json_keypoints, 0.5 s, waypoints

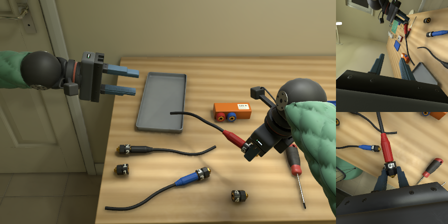R 659 -615 963, 17 22 -96, 79 -61 0, 26. L 721 -303 1083, 24 -95 -21, -9 20 -98, 42. Camera 143 -489 1545, 72 12 -68, 17 -98 1
{"right": {"points": [638.7, -641.9, 1078.6, 640.8, -601.1, 963.5, 677.6, -629.3, 963.5]}, "left": {"points": [691.3, -189.9, 1108.5, 717.6, -297.3, 1052.4, 723.5, -309.6, 1113.3]}}

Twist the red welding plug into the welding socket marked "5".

{"right": {"points": [643.0, -712.1, 1021.2, 649.9, -686.7, 903.7, 665.4, -699.6, 903.6]}, "left": {"points": [691.7, -190.1, 1108.1, 718.0, -297.5, 1051.9, 723.9, -309.8, 1112.8]}}
